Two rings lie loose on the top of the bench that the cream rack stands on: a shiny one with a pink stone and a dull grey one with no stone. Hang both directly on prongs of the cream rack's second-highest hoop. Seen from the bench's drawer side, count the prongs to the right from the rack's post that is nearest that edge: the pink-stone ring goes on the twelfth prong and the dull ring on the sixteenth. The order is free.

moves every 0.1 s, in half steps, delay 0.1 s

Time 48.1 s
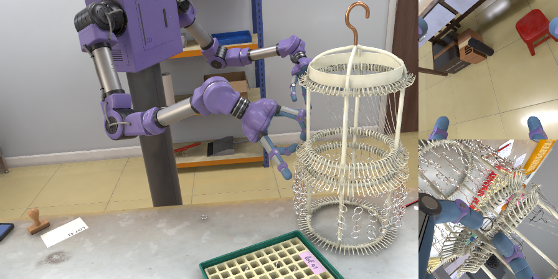C525 R551620483581554478544418464025t500478662i643500660m500522662r357500661 L603642644522564426404501473195t500610679i610500679m500390679r390500679

Ri503500498r496500496
Rr497500497
R497500501r497500497
R494498504r496500496
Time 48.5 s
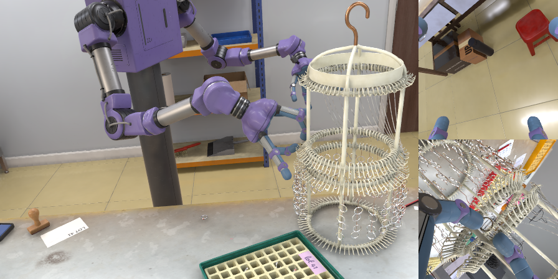C525 R551620483581554478544418464025t500478662i645500659m500522662r357500660 L603642644522564426404501473195t500610679i610500679m500390679r390500679

R486496510i501500499
R475492514
R459496519500498504500i502500498
R444506519501496509500
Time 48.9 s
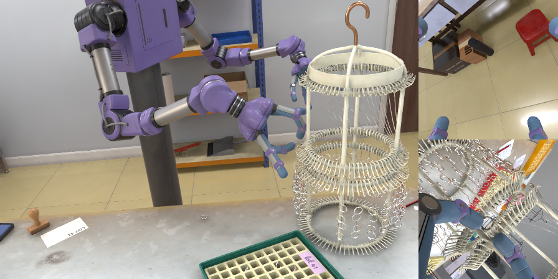C525 R547619485581554478544418464025t500478662i644500659m500522662r357500660 L603642644522564426404501473195t500610679i610500679m500390679r390500679

R433524518503494516500
R433544513503490525500
R434554509501488532500
R435556508502486535500
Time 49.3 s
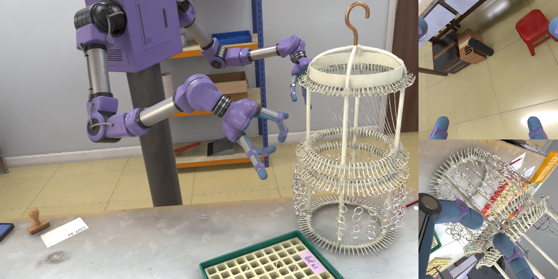C525 R533626489574565482557425466025t500477662i644500659m500522662r357500660 L603642644522564426404501473195t500610679i610500679m500390679r390500679

R437552504502486535500
R437552502502486535500
R435550501500486534500
R434546499500484534500
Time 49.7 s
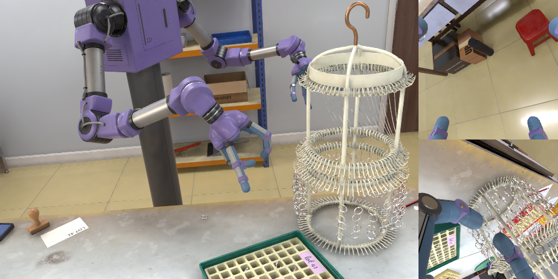C525 R519637490557581489577442473025t500477662i644500659m500522662r357500660 L603642644522564426404501473195t500610679i610500679m500390679r390500679

R433542496502482535500
R432540494502482535500
R431538491500482534500
R431536489500482534500
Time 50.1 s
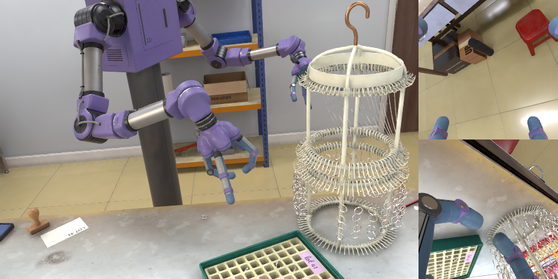C525 R501647490535594495592465485025t500477662i644500659m500522662r357500660 L603642644522564426404501473195t500610679i610500679m500390679r390500679

R432536487500480534500
R432536487501480532500
R433540485501480532500
R435546484501480530500
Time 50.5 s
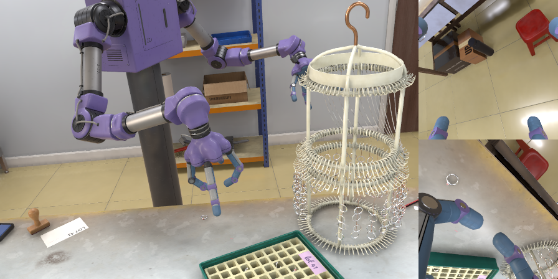C525 R488654487516599499599484497025t500477662i644500659m500522662r357500660 L603642644522564426404501473195t500610679i610500679m500390679r390500679

R447548487502482524500
R467546492501488515500
R482534496501494509500
R494516500
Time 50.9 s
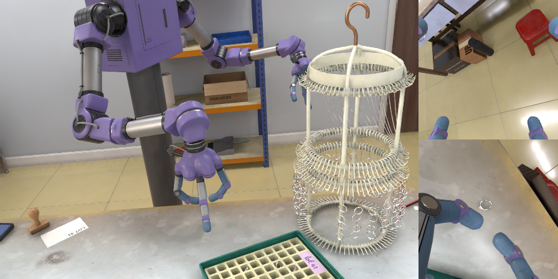C525 R478664485501600500600499509025t500477662i644500659m500523662r357500660 L603642644522564426404501473195t500610679i610500679m500390679r390500679

hold
R500500500
hold
R500506500
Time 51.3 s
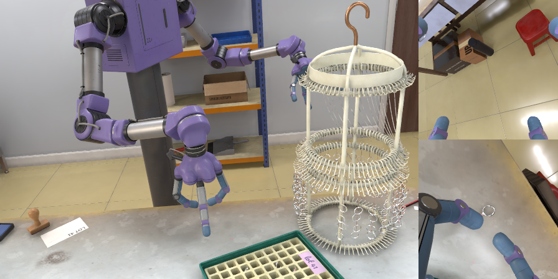C525 R477665485500600501600500509025t500477662i644500659m500522662r357500660 L603642644522564426404501473195t500610679i610500679m500390679r390500679

R499514502
R499526502
R499538502498502499500
R499540502
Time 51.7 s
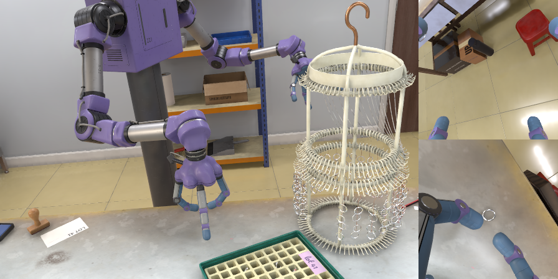C525 R477672485500600500600500508025t500477662i644500659m500523662r357500660 L603642644522564426404501473195t500610679i610500679m500390679r390500679

R500534500
R500524500500500500500
R500514500
R500508500
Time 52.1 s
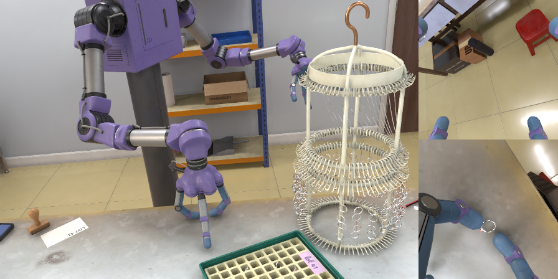C525 R477676485500600500600500508025t500478662i644500659m500522662r357500660 L603642644522564426404501473195t500610679i610500679m500390679r390500679

R500506500
R500506500m500500501
Rt500499501
Rm499501502
Rt500499502
Rm499502502
Rt500504501i502500498m499496501r497500497
R499506502
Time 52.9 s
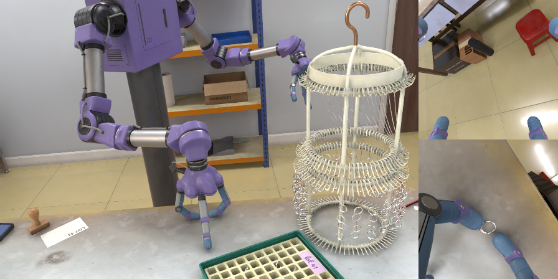C525 R477676485500600500600500508022t500479662i644500660m500521662r357500660 L603642644522564426404501473195t500610679i610500679m500390679r390500679

Rt500504501m500496501
Rt500504501m500496501r497500497
Rt500504501m500496501
R497506501t500499501m500501501
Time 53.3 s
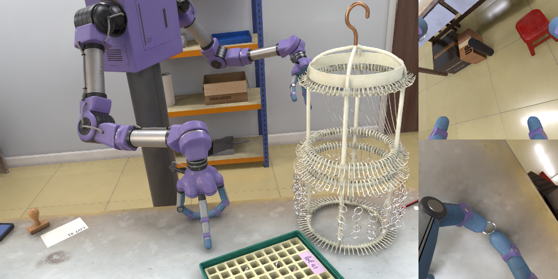C525 R478676485500600500600500508012t500484663i643500660m500516663r358500661 L603642644522564426404501473195t500610679i610500679m500390679r390500679

Rt500501499i502500498m500498498r497500498
Rt500502498i497500502m500496497r501500501
Ri494500505r505500504
R497504501i494500505r508500506
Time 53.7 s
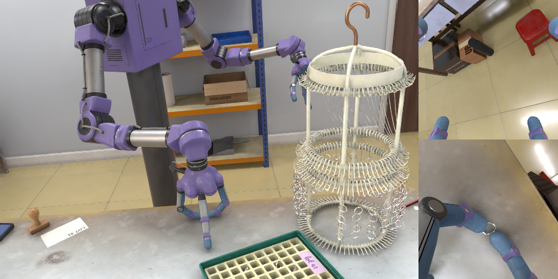C525 R477676485500600500600500508012t500484662i636500666m500516662r360500663 L603642644522564426404501473195t500610679i610500679m500390679r390500679

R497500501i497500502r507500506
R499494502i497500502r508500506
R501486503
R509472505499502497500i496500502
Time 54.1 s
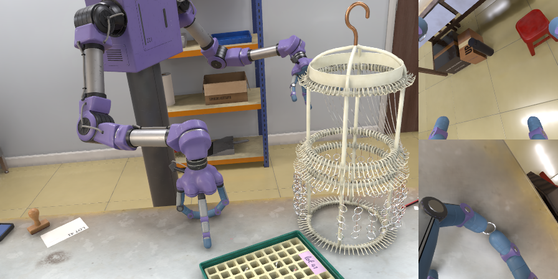C525 R477675486500600500600500508012t500484662i633500668m500516662r367500668 L603642644522564426404501473195t500610679i610500679m500390679r390500679

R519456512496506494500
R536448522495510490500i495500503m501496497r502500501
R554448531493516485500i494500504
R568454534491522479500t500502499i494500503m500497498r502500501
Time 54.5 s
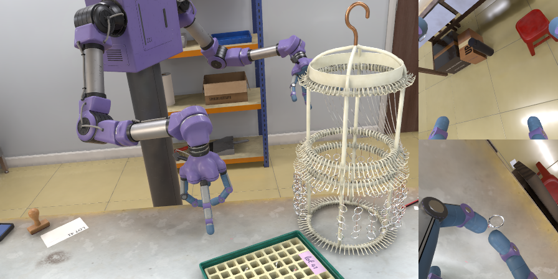C525 R485665490508600495600492500007t500486661i627500672m500513660r370500670 L603642644522564426404501473195t500610679i610500679m500390679r390500679

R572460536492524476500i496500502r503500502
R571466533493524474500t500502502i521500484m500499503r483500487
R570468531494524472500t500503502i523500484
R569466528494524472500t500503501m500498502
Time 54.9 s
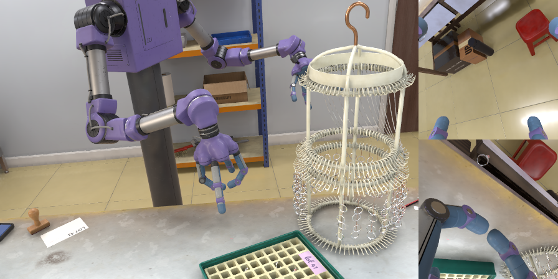C525 R503656497526595485594471481003t500489663i643500660m500512662r356500660 L603642644522564426404501473195t500610679i610500679m500390679r390500679

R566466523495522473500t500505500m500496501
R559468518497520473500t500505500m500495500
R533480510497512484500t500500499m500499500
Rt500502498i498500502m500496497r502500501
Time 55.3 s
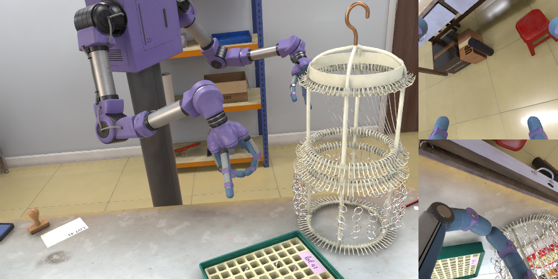C525 R513650500537591480586458471000t500492663i646500657m500509664r354500658 L603642644522564426404501472195t500610679i610500679m500390679r390500679

R500500500i495500504r504500504
Rt500503499i494500505r506500505
R500492500500502500500t500501499m500498498
R500476500502508501500t500495500i501500499m500504499r501500500
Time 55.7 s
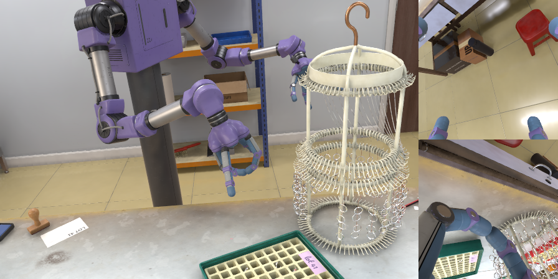C525 R513649500537590479586458470000t500492662i640500662m500509663r360500663 L603642644522564426404501473195t500610679i610500679m500390679r390500679

R499464502503516499500t500489500i504500496m500511500r496500496
R497462501503526499500t500489500i505500495m500514501r494500495
R497464501505534498500t500490501r495500496
R499468502505538498500
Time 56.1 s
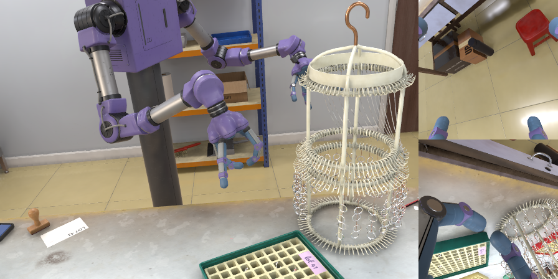C525 R512641500534591474577458452023t500479663i645500658m500522663r355500658 L603642644522564426404501473195t500610679i610500679m500390679r390500679

R499472502505538498500m500502500
R499472502503538497500i501500500
R499474502503538497500
R499474504502538494500
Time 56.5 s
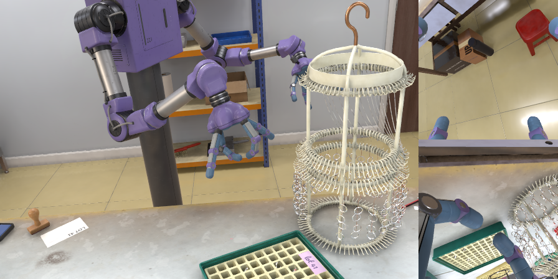C525 R512635501528591468558458431026t500477663i647500657m500523663r354500658 L603642644522564426404501472195t500610679i610500679m500390679r390500679

R499474504502538494500
R497474501502538494500
R499472502500536494500
R499472504500536494500
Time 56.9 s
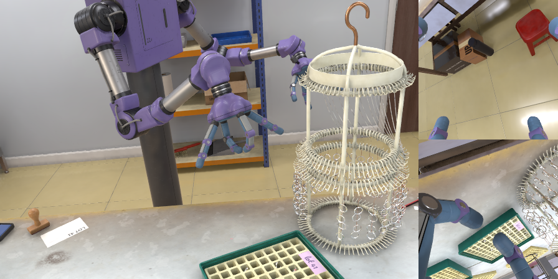C525 R511629501523590462535456417026t500477663i646500657m500523663r354500658 L603642644522564426404501472195t500610679i610500679m500390679r390500679

R497474503500538494500
R497474501499538491500
R499472502499538491500
R499474504499536491500
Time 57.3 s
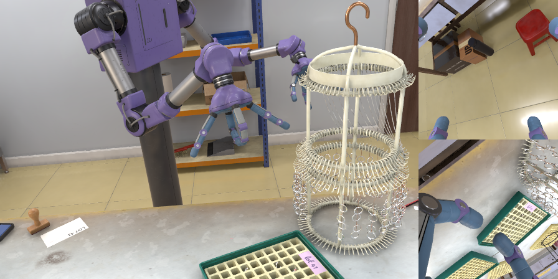C525 R511623501517588456507455411026t500477663i646500657m500523663r354500658 L603642644522564426404501472195t500610679i610500679m500390679r390500679

R499474504497536490500
R497472501497536490500
R497472501497536490500
R497474503495536490500
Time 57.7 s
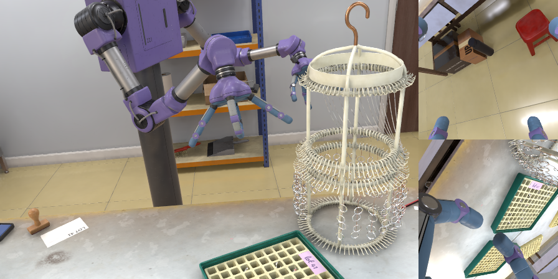C525 R510618502512587452483454413026t500477663i646500657m500523663r354500658 L603642644522564426404501472195t500610679i610500679m500390679r390500679

R497474503494536487500
R499474504494536487500
R497472503494536487500
R497468503494534487500
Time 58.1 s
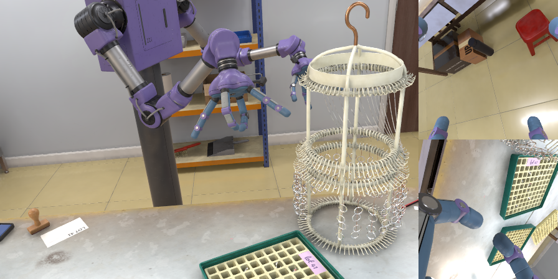C525 R509612502506584446456454423026t500477663i646500657m500523663r354500658 L603642644522564426404501472195t500610679i610500679m500390679r390500679

R497464503495530490500
R495462502497520492500
R497468503497512497500
hold
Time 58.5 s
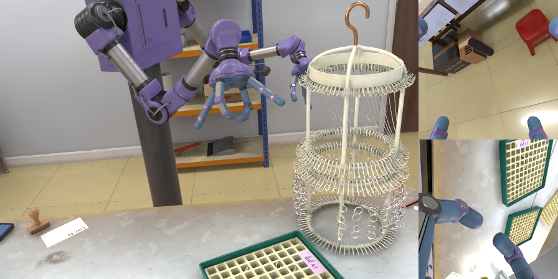C525 R508604503502582443441455433026t500477663i646500657m500523663r354500658 L603642644522564426404501473195t500610679i610500679m500390679r390500679

R500496500
hold
hold
R493520502
R483542504501502498500
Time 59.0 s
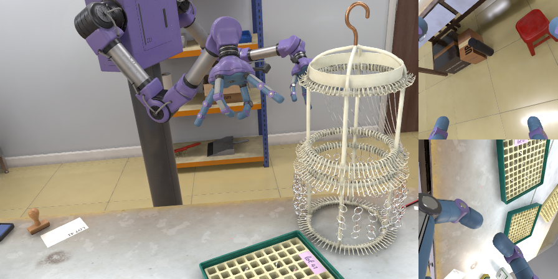C525 R508604503502582443441455434026t500477663i646500657m500523663r354500658 L603642644522564426404501473195t500610679i610500679m500390679r390500679

R472568506501506496500
R465588508503510493500
R460600509504516491500
R460602509502518490500
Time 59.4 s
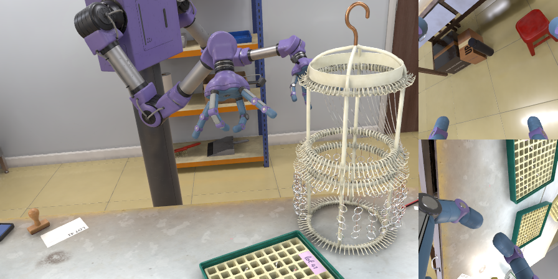C525 R501623504501583444433459438026t500477663i646500657m500523663r354500658 L603642644522564426404501473195t500610679i610500679m500390679r390500679

R462602511502518490500
R460602510504518491500
R458602510504518491500
R460602510504518489500
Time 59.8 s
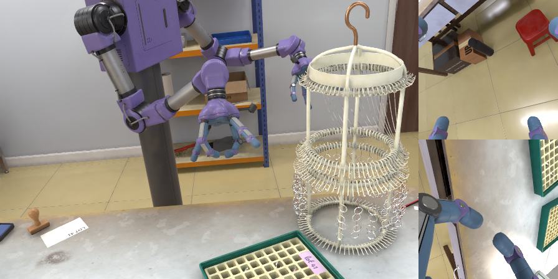C525 R493642506500584445424464446026t500477663i646500657m500523663r354500658 L603642644522564426404501473195t500610679i610500679m500390679r390500679

R462594511504516491500
R467584509503512493500
R474568507501508496500
R479550505501504498500
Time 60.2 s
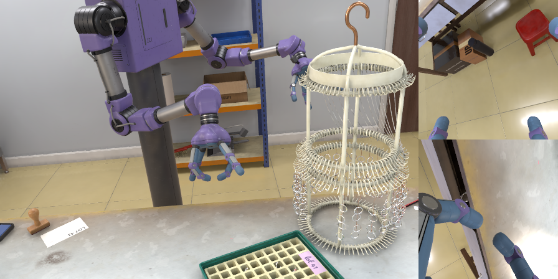C525 R485662508499585447416470454026t500477663i646500657m500523663r354500658 L603642644522564426404501473195t500610679i610500679m500390679r390500679

R486534503
R490522503
R497510501
hold
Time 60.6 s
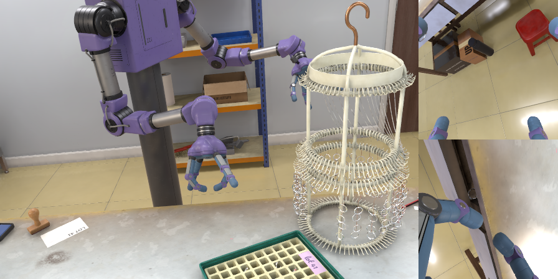C525 R482669509499585447415471455026t500477663i646500657m500523663r354500658 L603642644522564426404501473195t500610679i610500679m500390679r390500679

hold
R500500500501478513500
R500500500501452530500
R500500500502434541500
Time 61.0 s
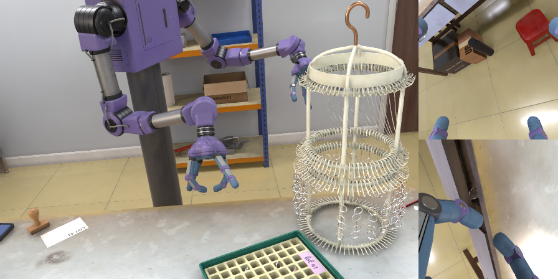C525 R483669509499585447423465446026t500477663i646500657m500523663r354500658 L603642644522564426404501473195t500610679i610500679m500390679r390500679

R500500500501424548500
R500500500501420549500
R500500500501420549500
R500500500502420550500
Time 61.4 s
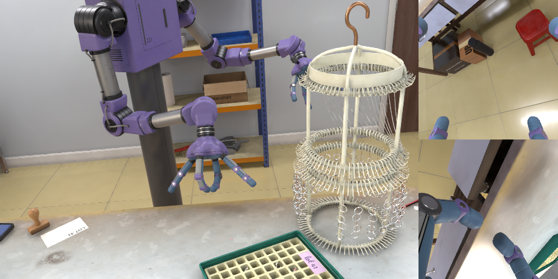C525 R483669509499585447480448417026t500477663i646500657m500523663r354500658 L603642644522564426404501473195t500610679i610500679m500390679r390500679

R500500500502420550500
R500500500501420549500
R500500500501420549500
R500500500502420550500
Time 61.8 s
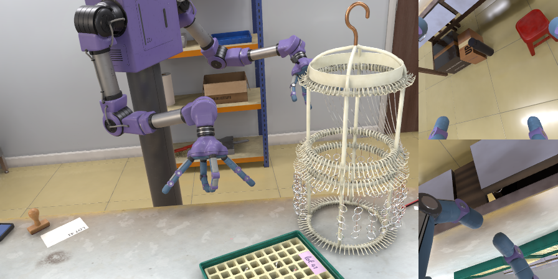C525 R482669509499585447556457429026t500477663i646500657m500523663r354500658 L603642644522564426404501473195t500610679i610500679m500390679r390500679

R500500500501424548500
R500500500501430543500
R508502501499454530500
R520504499501478513500
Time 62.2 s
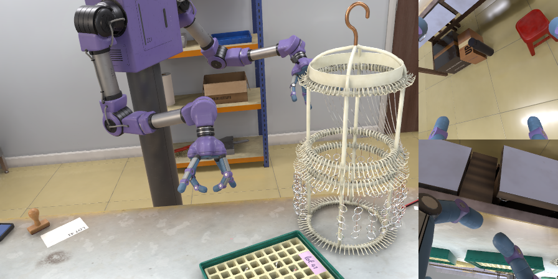C525 R483669509499585447592480466026t500477663i646500657m500523663r354500658 L603642644522564426404501473195t500610679i610500679m500390679r390500679

R532508499503486508500
R539514500507482511500
R543516499507476515500
R546516498507472515500
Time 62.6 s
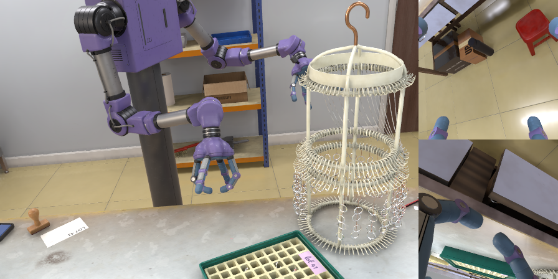C525 R490671509499587450596488477026t500477663i646500657m500523663r354500658 L603642644522564426404501472195t500610679i610500679m500390679r390500679

R546520498508472514500
R546522496508474514500
R545528494505482508500
R543536493
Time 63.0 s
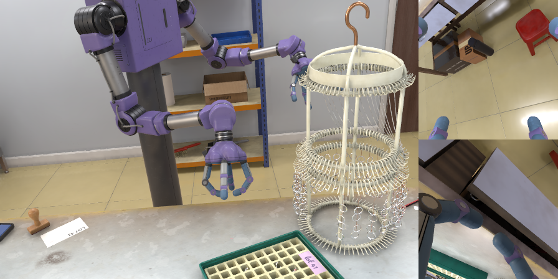C525 R500676508498589454600500496026t500477663i646500657m500523663r354500658 L603642644522564426404501472195t500610679i610500679m500390679r390500679

R531534492500498500500
R518528492
R507518494
R501512496
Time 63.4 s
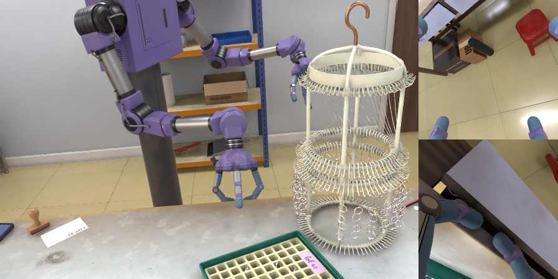C525 R506683507499589455600500498025t500477663i646500657m500523662r354500658 L603642644522564426404501473195t500610679i610500679m500390679r390500679

hold
hold
R498510499
R498514499
R497518501m500502502
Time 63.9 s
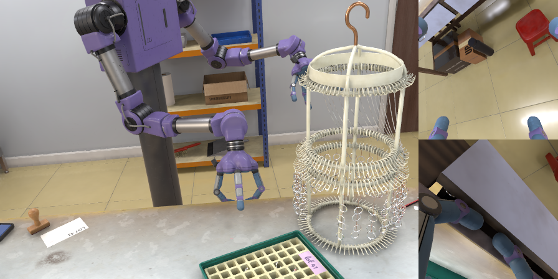C525 R506683506499589454600500498024t500478661i646500657m500522661r354500658 L603642644522564426404501473195t500610679i610500679m500390679r390500679

R497520501t500498502
R497520501t500500501i498500502m500498500r503500502
R497520501t500502500i493500506m501496499r508500506
Rt500503500i490500508m501495498r508500506
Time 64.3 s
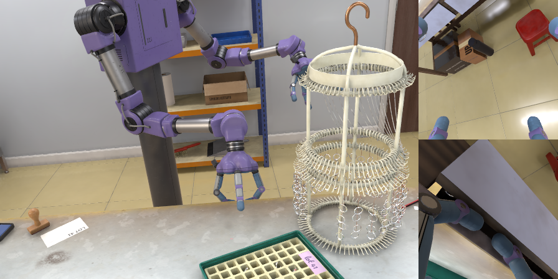C525 R506683506499589454600500498022t500478660i645500658m499520660r357500659 L603642644522564426404501473195t500610679i610500679m500390679r390500679

Ri491500507r508500506
Rt500500502i492500506m501499500r508500506
R500516506i492500506m501501501r508500505
R500516513t500498503i493500505m501502502r508500505
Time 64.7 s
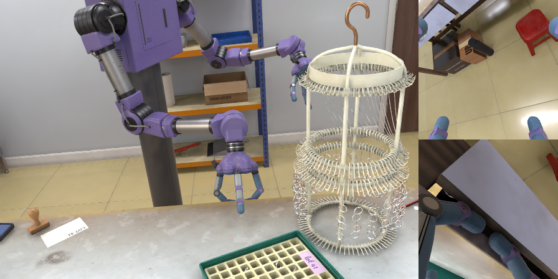C525 R506684506499589454600501498016t500481658i634500667m499517659r367500667 L603642644522564426404501473195t500610679i610500679m500390679r390500679

R500516517i498500501m501503502
R500516517t500497504i503500498m502504503r501500502
R498516516i504500497m502504503r497500499
R498516516i504500497r494500496
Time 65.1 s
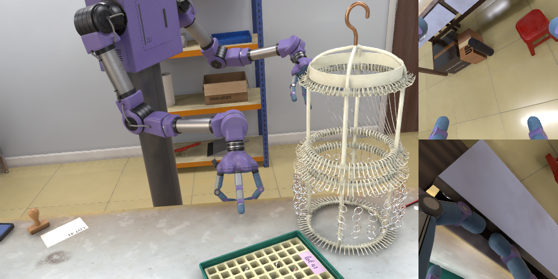C525 R506684508499589454600500498016t500481658i632500669m498517659r371500670 L603642644522564426404501473195t500610679i610500679m500390679r390500679

R497516514t500496504i505500496r494500495
Rm502503503r493500495
Ri504500497r494500496
Ri503500498
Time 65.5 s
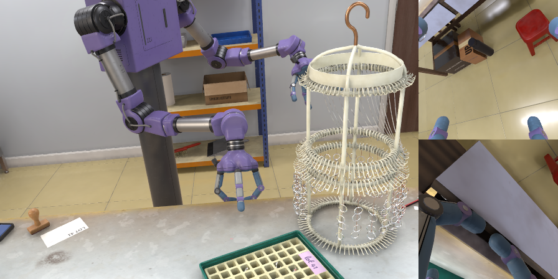C525 R506684509499589454600500498017t500482658i637500665m497518660r364500665 L603642644522564426404501473195t500610679i610500679m500390679r390500679

Ri503500498r498500498
R496506505i502500498m503504503r498500499
R495498507i502500498
R494496511r499500499
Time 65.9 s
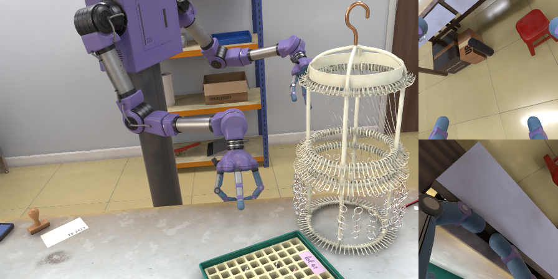C525 R506683510499589455600500498021t500480660i640500663m498520661r359500662 L603642644522564426404501473195t500610679i610500679m500390679r390500679

R494498515r498500498
R492504522t500499501i505500496m501502501r495500496
R488510527i505500496r497500497
R483518522r495500496
